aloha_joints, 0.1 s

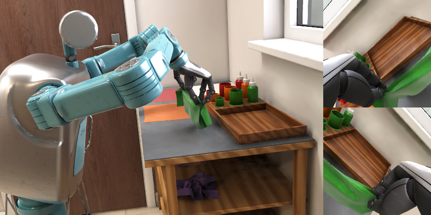R joints 130 37 -84 113 75 -87 70, 583 -112 145, -1 0 -100, 99 11 -1, 0, tips 14 39 123, 22 51 126, 5 56 123. L joints 130 28 -82 113 74 -99 88, 563 81 145, -1 1 -100, -99 -11 1, 0, tips 14 -47 122, 22 -53 126, 4 -57 123. Torso joints 71. Base. Camera 417 -1169 442, 4 96 -28, 99 -7 -9
[2.271, 0.484, -1.437, 1.974, 1.288, -1.734, 1.543, 0.00, 0.014, -0.047, 0.122, 0.022, -0.053, 0.126, 0.004, -0.057, 0.123, 2.271, 0.651, -1.462, 1.977, 1.312, -1.522, 1.224, 0.00, 0.014, 0.039, 0.123, 0.022, 0.051, 0.126, 0.005, 0.056, 0.123, 0.071, 0.000, 0.000, 0.000]

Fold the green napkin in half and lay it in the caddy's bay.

[2.277, 0.479, -1.431, 1.944, 1.290, -1.732, 1.511, 0.00, 0.019, -0.071, 0.109, 0.018, -0.028, 0.114, 0.004, -0.051, 0.120, 2.280, 0.644, -1.454, 1.948, 1.321, -1.533, 1.208, 0.00, 0.019, 0.067, 0.109, 0.018, 0.026, 0.113, 0.004, 0.051, 0.121, 0.070, 0.000, 0.000, 0.000]
